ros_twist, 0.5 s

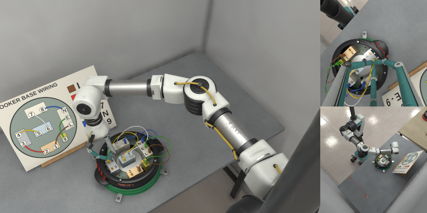R 562 67 113, -16 -5 -99, 93 33 -17, 2, tips 0 -7 199, 7 3 199, -7 3 199. Base. Camera -43 218 1127, 54 -34 -77, -52 -85 1

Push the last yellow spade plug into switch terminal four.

twist: {linear: {x: -0.001, y: 0.005, z: -0.004}, angular: {x: -0.23, y: -0.13, z: 0.14}}
gripper: {position: 0.000}
thumb: {thumb_x: 0.000, thumb_y: 0.000, thumb_z: 0.000}
index: {index_x: 0.000, index_y: 0.000, index_z: 0.000}
middle: {middle_x: 0.000, middle_y: 0.000, middle_z: 0.000}
cmd_vel: {linear: {x: 0.000, y: 0.000}, angular: {z: 0.000}}
